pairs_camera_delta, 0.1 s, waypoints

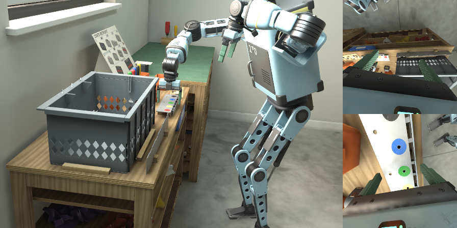R -14 -71 2022, -5 93 36, 99 10 -12, 106. L 236 -248 1581, -24 87 43, -45 30 -84, 110. Base. Camera 703, 5 -93 -36

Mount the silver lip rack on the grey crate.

R: position x=+0 y=+2 z=+1 rotation rx=+0.4 ry=+0.0 rz=+0.1 | L: position x=+1 y=-1 z=+0 rotation rx=-0.1 ry=-0.3 rz=+0.0
